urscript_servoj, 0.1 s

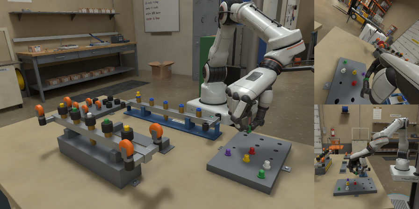R joints -60 24 88 -66 73 72, 506 487 88, 9 -1 -100, 97 -22 9, 0, tips 24 50 154, 26 79 157, 9 63 91, -14 59 81, -31 59 73. Torso joints 403. Base. Camera 1085 815 402, -56 -76 -33, -79 61 -5
servoj([-1.0434, 0.4153, 1.5323, -1.1576, 1.2760, 1.2615])
rq_move(255)
set_thumb([0.024, 0.050, 0.154])
set_index([0.026, 0.079, 0.157])
set_middle([0.009, 0.063, 0.091])
set_ring([-0.014, 0.059, 0.081])
set_little([-0.031, 0.059, 0.073])
set_torso([0.403])
set_base([0.000, 0.000, 0.0000])

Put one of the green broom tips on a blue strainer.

servoj([-0.9855, 0.2954, 1.6703, -1.1421, 1.2227, 1.2442])
set_thumb([0.025, 0.056, 0.152])
set_index([0.027, 0.073, 0.153])
set_middle([0.009, 0.063, 0.089])
set_ring([-0.014, 0.060, 0.080])
set_little([-0.030, 0.059, 0.073])
set_base([0.000, 0.000, 0.0001])
